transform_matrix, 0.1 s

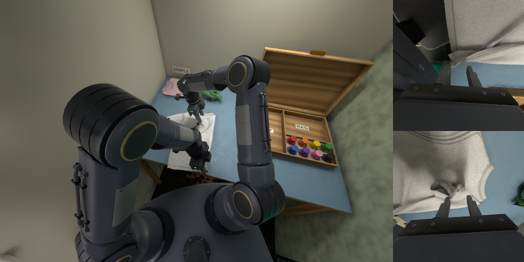R 526 -173 60, -15 -27 -95, 87 -50 0, 40. L 256 -119 55, -16 -26 -95, 86 -51 0, 40. Base. Head -15 57. Camera 40 -19 705, 52 -14 -84, -26 -97 0
right matrix: 0.477 0.866 -0.153 0.526 0.824 -0.501 -0.265 -0.173 -0.306 0.000 -0.952 0.060; gripper: 0.040
left matrix: 0.480 0.863 -0.157 0.256 0.821 -0.505 -0.265 -0.119 -0.308 -0.002 -0.951 0.055; gripper: 0.040
base: 0.000 0.000 0.000
head: -0.261 0.995

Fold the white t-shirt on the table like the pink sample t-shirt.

right matrix: 0.482 0.866 -0.135 0.526 0.836 -0.500 -0.226 -0.173 -0.264 -0.004 -0.965 0.063
left matrix: 0.488 0.863 -0.131 0.257 0.832 -0.505 -0.228 -0.118 -0.263 0.002 -0.965 0.059
head: -0.259 0.995
